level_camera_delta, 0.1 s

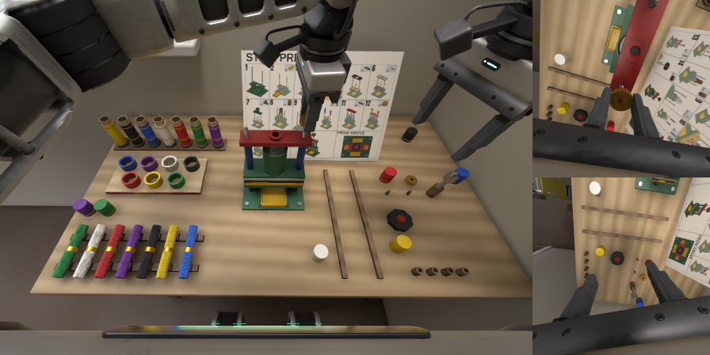R 261 226 238, 0 100 0, -34 0 94, 70. L 79 275 329, 0 100 0, -8 0 100, 29. Base. Head 0 55. Camera 536, 0 82 57, 100 0 0

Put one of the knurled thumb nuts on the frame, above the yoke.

R500500500 L500502500500500500489
